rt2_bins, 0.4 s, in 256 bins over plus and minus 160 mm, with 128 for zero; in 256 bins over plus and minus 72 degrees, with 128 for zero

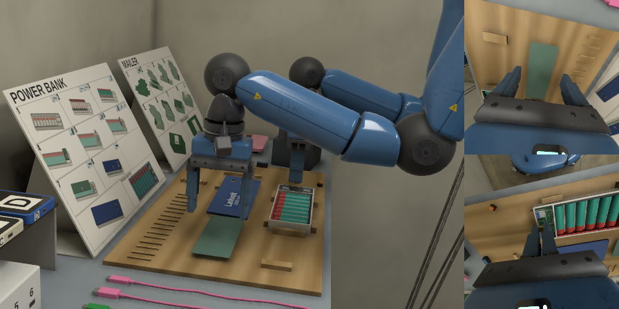R 395 -100 59, 0 0 -100, 1 100 0, 10. L 511 206 84, 0 0 -100, 100 0 0, 79. Base. Camera 359 1089 435, 14 -95 -28, -98 -17 7

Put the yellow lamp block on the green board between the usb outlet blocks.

0 128 129 127 128 128 128 235 128 128 128 128 128 128 40 128 128 128
